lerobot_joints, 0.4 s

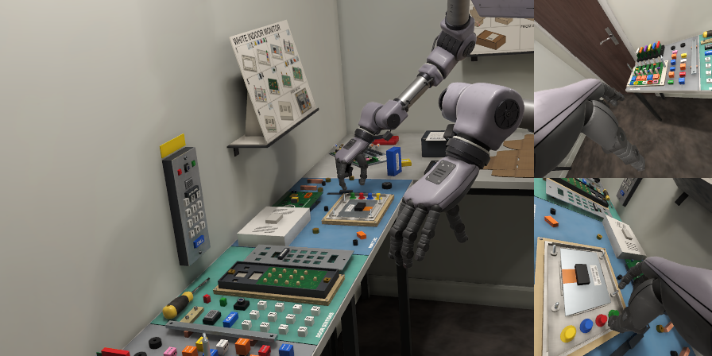R joints -36 35 92 33 -18 1, 254 -481 64, 2 -1 -100, 100 2 2, 33, tips 15 12 124, 23 77 125, 5 44 74, -11 40 66, -27 37 59. L joints 22 23 85 23 -71 -2, 593 425 283, 0 0 -100, -100 0 0, 96, tips 15 12 123, 26 -105 124, 5 -106 125, -16 -106 122, -40 -102 103. Torso joints 734. Base. Camera 1113 1197 706, -31 -90 -30, -93 36 -11
{"right_j1.pos": -35.6, "right_j2.pos": 35.4, "right_j3.pos": 92.0, "right_j4.pos": 32.7, "right_j5.pos": -18.1, "right_j6.pos": 1.4, "right_grip.pos": 35, "right_thumb_x.pos": 15.0, "right_thumb_y.pos": 12.3, "right_thumb_z.pos": 124.4, "right_index_x.pos": 23.3, "right_index_y.pos": 77.4, "right_index_z.pos": 124.9, "right_middle_x.pos": 5.0, "right_middle_y.pos": 43.8, "right_middle_z.pos": 73.9, "right_ring_x.pos": -11.3, "right_ring_y.pos": 40.0, "right_ring_z.pos": 66.0, "right_little_x.pos": -27.0, "right_little_y.pos": 37.4, "right_little_z.pos": 59.0, "left_j1.pos": 22.1, "left_j2.pos": 22.7, "left_j3.pos": 85.3, "left_j4.pos": 23.3, "left_j5.pos": -70.7, "left_j6.pos": -1.9, "left_grip.pos": 100, "left_thumb_x.pos": 15.0, "left_thumb_y.pos": 12.0, "left_thumb_z.pos": 123.1, "left_index_x.pos": 25.9, "left_index_y.pos": -105.4, "left_index_z.pos": 124.4, "left_middle_x.pos": 5.0, "left_middle_y.pos": -106.2, "left_middle_z.pos": 125.3, "left_ring_x.pos": -16.1, "left_ring_y.pos": -106.4, "left_ring_z.pos": 121.7, "left_little_x.pos": -39.7, "left_little_y.pos": -102.0, "left_little_z.pos": 103.2, "t1.pos": 734.2, "forward.pos": 0.0, "left.pos": 0.0, "turn_left.pos": 0.0}

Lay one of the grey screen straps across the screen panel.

{"right_j1.pos": -35.2, "right_j2.pos": 33.2, "right_j3.pos": 85.3, "right_j4.pos": 4.6, "right_j5.pos": -15.9, "right_j6.pos": 39.4, "right_grip.pos": 34, "right_thumb_x.pos": 15.0, "right_thumb_y.pos": 13.0, "right_thumb_z.pos": 124.3, "right_index_x.pos": 23.4, "right_index_y.pos": 79.4, "right_index_z.pos": 125.1, "right_middle_x.pos": 5.0, "right_middle_y.pos": 43.3, "right_middle_z.pos": 74.1, "right_ring_x.pos": -11.3, "right_ring_y.pos": 40.0, "right_ring_z.pos": 66.7, "right_little_x.pos": -27.3, "right_little_y.pos": 37.2, "right_little_z.pos": 58.6, "left_j1.pos": 22.1, "left_j2.pos": 22.7, "left_j3.pos": 85.3, "left_j4.pos": 23.2, "left_j5.pos": -70.7, "left_j6.pos": -1.9, "left_grip.pos": 100, "left_thumb_x.pos": 15.0, "left_thumb_y.pos": 11.9, "left_thumb_z.pos": 123.1, "left_index_x.pos": 25.9, "left_index_y.pos": -105.4, "left_index_z.pos": 124.4, "left_middle_x.pos": 5.0, "left_middle_y.pos": -106.2, "left_middle_z.pos": 125.3, "left_ring_x.pos": -16.1, "left_ring_y.pos": -106.4, "left_ring_z.pos": 121.7, "left_little_x.pos": -39.7, "left_little_y.pos": -102.0, "left_little_z.pos": 103.2, "t1.pos": 734.2, "forward.pos": 0.1, "left.pos": -0.1, "turn_left.pos": 0.0}
